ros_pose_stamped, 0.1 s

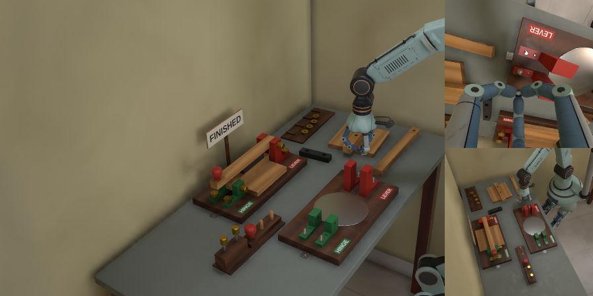R 374 9 142, 0 0 -100, 53 85 0, 10, tips 0 -13 132, 11 6 133, -12 6 133. Base. Camera 154 1586 1150, 35 -78 -52, -93 -36 -9
pose: {position: {x: 0.3738, y: 0.0089, z: 0.1420}, orientation: {x: 0.275, y: 0.962, z: 0.001, w: 0.000}}
gripper: {position: 0.0097}
thumb: {thumb_x: 0.0000, thumb_y: -0.0132, thumb_z: 0.1321}
index: {index_x: 0.0108, index_y: 0.0055, index_z: 0.1329}
middle: {middle_x: -0.0118, middle_y: 0.0061, middle_z: 0.1327}
base: {forward: 0.0000, left: 0.0000, turn_left: 0.000}

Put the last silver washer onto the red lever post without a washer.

pose: {position: {x: 0.3342, y: 0.0248, z: 0.1281}, orientation: {x: 0.258, y: 0.966, z: 0.000, w: -0.005}}
gripper: {position: 0.0000}
thumb: {thumb_x: 0.0000, thumb_y: -0.0112, thumb_z: 0.1309}
index: {index_x: 0.0058, index_y: 0.0031, index_z: 0.1295}
middle: {middle_x: -0.0067, middle_y: 0.0036, middle_z: 0.1293}
base: {forward: 0.0001, left: 0.0000, turn_left: 0.000}
